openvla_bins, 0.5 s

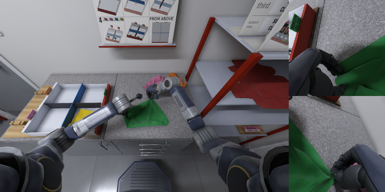R 49 12 765, 1 61 79, -79 -48 38, 0, tips 14 50 121, 21 54 125, 3 52 124, -10 43 56, -22 42 51. L -124 121 681, 12 74 66, 56 50 -66, 26, tips 15 -26 124, 24 -67 126, 6 -67 125, -10 -40 66, -21 -39 59. Base. Head 0 52. Camera 635, 0 -61 -79

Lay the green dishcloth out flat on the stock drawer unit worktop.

128 128 128 128 128 128 0 128 128 128 128 128 128 128 128 128 128 128 128 128 128 128 127 131 132 128 128 128 68 128 128 128 128 128 128 128 128 128 128 128 128 128 128 128 128 128 128 128 128
